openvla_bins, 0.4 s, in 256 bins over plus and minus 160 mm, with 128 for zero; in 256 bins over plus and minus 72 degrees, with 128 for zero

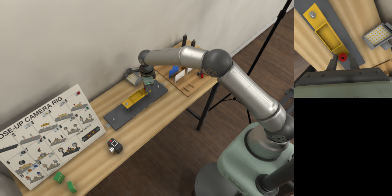R -3 -56 1231, 0 58 81, -24 -79 56, 35. Base. Camera 1060, 1 -58 -82

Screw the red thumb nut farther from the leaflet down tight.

128 128 128 129 79 59 81 128 128 128
